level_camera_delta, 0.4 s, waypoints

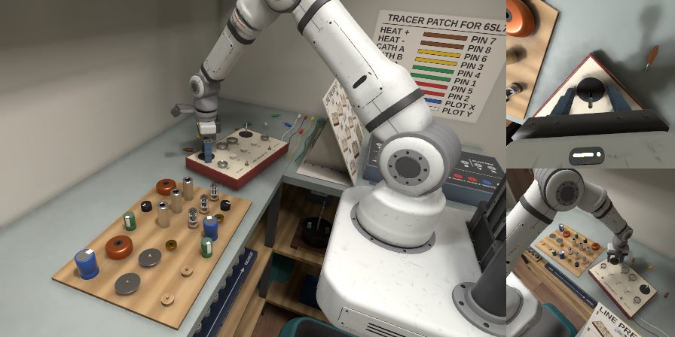R -122 479 859, 0 100 0, -26 0 96, 64. Base. Camera 537, 3 52 85, 100 -6 0

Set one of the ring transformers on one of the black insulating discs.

R496444495500500500503
